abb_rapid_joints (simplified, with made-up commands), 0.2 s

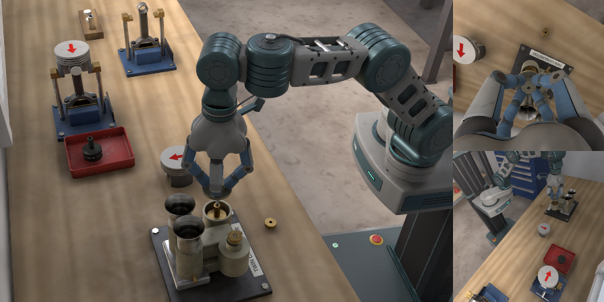R joints -66 52 35 55 33 89 -95, 577 228 167, 0 0 -100, 23 97 0, 22, tips 0 -20 157, 21 0 157, 0 21 157, -20 0 156. Torso joints 538. Camera 713 950 875, -16 -74 -65, -98 18 3
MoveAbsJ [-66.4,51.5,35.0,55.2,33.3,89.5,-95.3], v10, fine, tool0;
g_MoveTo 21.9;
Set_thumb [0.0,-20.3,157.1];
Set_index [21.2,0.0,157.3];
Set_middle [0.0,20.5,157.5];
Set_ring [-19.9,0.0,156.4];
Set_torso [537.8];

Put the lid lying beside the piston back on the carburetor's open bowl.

MoveAbsJ [-67.6,52.3,36.2,53.5,33.7,90.0,-95.4], v40, fine, tool0;
g_MoveTo 7.2;
Set_thumb [0.0,-4.6,149.7];
Set_index [-2.0,0.0,144.9];
Set_middle [0.0,-5.2,143.5];
Set_ring [0.3,0.0,145.0];
